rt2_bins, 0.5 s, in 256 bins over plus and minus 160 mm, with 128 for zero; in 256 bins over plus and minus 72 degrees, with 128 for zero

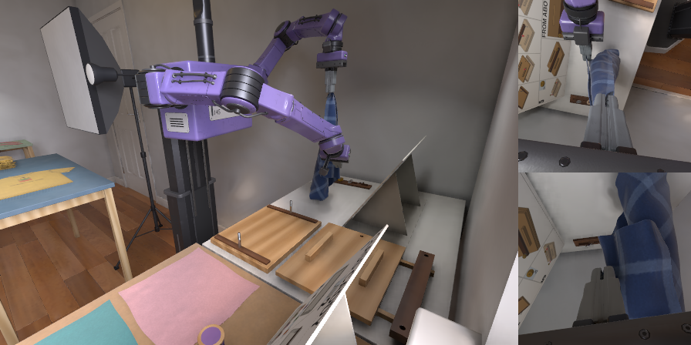R 492 202 954, -3 78 -62, -100 -4 0, 2. L 438 217 1227, 0 0 -100, -100 10 0, 2. Base. Camera 721 -742 1239, -50 80 -32, 85 52 -3

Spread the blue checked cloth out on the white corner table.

0 133 118 143 119 128 126 255 139 137 123 128 128 96 255 128 128 128
